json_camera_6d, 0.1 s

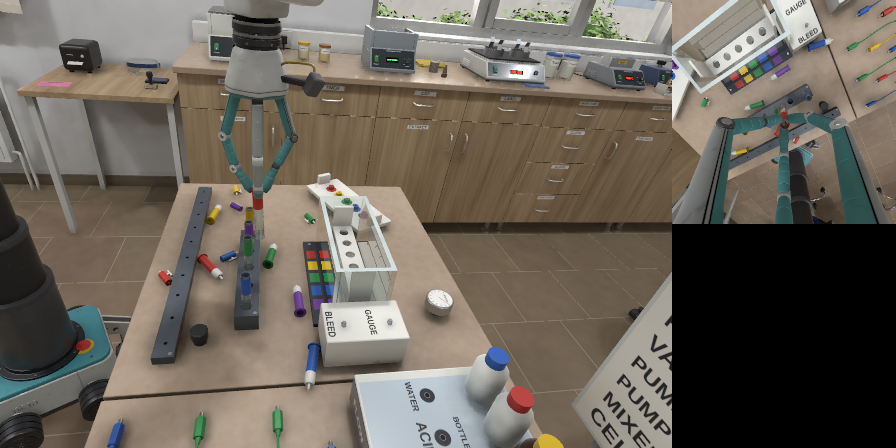R -119 -56 603, -10 83 55, -78 28 -56, 10, tips 0 -10 198, 10 6 199, -11 7 199. Base. Camera 526, 10 -83 -55
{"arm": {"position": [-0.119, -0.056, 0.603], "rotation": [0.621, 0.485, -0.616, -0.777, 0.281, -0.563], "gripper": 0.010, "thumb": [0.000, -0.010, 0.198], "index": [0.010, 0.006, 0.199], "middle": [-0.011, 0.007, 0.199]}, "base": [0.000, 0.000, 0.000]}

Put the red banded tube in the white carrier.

{"arm": {"position": [-0.070, -0.099, 0.623], "rotation": [0.622, 0.484, -0.616, -0.777, 0.281, -0.564], "gripper": 0.000, "thumb": [0.000, -0.001, 0.195], "index": [-0.005, -0.001, 0.193], "middle": [0.004, 0.000, 0.193]}, "base": [0.000, 0.000, 0.000]}
